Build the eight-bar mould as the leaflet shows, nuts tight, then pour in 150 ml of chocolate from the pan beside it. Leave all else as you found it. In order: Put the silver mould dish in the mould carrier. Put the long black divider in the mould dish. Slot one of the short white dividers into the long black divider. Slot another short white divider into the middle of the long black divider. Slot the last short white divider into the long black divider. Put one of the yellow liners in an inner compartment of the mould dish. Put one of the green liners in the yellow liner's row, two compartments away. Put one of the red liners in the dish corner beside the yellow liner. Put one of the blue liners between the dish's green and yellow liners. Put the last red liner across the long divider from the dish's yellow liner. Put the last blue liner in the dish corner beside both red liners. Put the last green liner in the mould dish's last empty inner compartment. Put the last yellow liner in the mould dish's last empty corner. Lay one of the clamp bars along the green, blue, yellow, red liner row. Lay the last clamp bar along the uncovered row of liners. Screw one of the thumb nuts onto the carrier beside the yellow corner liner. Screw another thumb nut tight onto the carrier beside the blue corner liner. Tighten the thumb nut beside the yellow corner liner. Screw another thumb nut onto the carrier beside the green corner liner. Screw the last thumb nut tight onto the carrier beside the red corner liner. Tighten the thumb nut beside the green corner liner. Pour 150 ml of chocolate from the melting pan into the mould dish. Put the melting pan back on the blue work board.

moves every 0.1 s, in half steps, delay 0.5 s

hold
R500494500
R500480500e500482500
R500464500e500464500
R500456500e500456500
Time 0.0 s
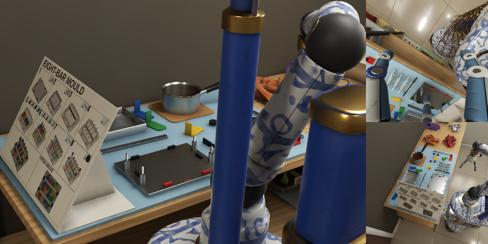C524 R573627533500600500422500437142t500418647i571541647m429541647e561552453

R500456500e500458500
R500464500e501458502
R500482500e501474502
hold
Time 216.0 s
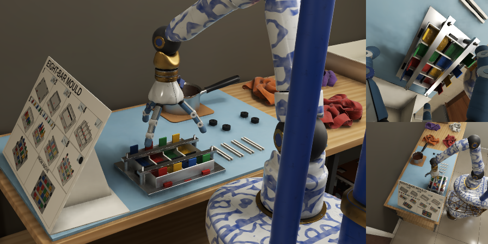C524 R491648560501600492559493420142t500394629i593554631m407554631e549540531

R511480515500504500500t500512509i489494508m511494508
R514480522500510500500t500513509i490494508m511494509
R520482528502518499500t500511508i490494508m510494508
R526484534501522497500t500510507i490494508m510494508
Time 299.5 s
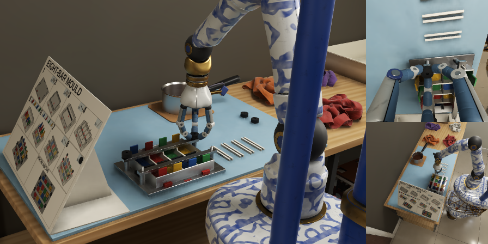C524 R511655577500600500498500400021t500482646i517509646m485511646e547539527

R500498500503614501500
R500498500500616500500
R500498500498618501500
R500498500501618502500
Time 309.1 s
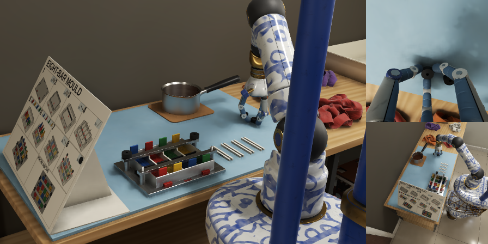C524 R562668635500600500459500591024t500482647i518510647m482511647e551566564

R491456484500482500500
R484456468499464498500
R474458450499440498500
R468460438497418499500
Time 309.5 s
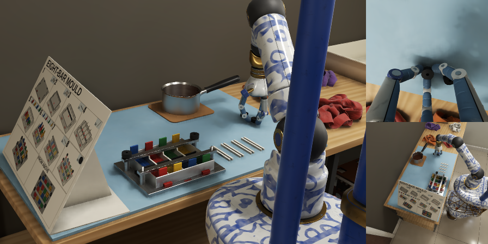C524 R562666635500600500459500591022t500483646i517510646m483510646e551565564

R464464431497410499500
R462470427497408499500
R460474424497406499500
R460476424497408499500
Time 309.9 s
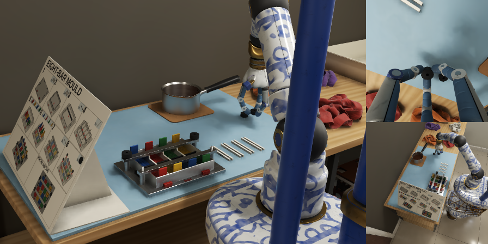C524 R558657628501600501436500576021t500483646i516510646m483510646e551556556

R458480425497408499500
R459482422497408499500i488491493
R460484424497408499500
R460484424497408499500
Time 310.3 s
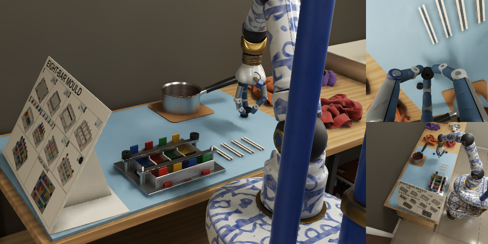C524 R550650613501600501401501517021t500483646i516510646m483510646e554545542

R459486422497408499500
R459490422497408499500
R459494422497408499500
R459496422497408499500
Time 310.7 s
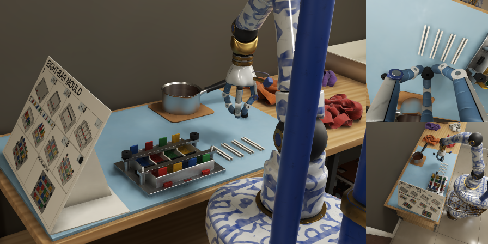C524 R541646596501600501414501450021t500483646i517510646m483510646e557538529

R459502422497408499500
R462508427497414499500
R468518442498432501500
R477526458498456501500
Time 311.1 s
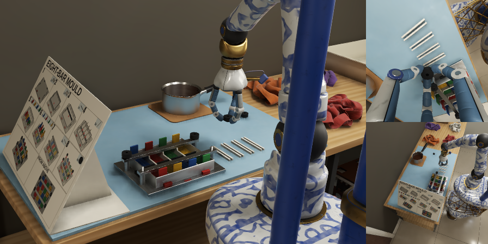C524 R532644579501600501467501406021t500483646i517509646m483510646e558535517

R487532477498478501500
R495530491
R499518498498500501500
R500506500
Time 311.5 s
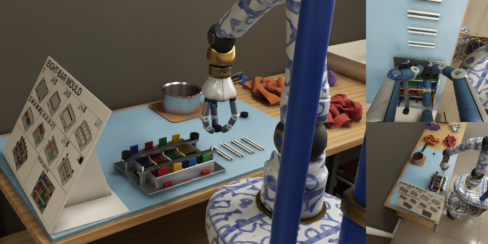C524 R524646563501600501529501404021t500483646i517509646m483510646e559533509

hold
hold
hold
R502500503
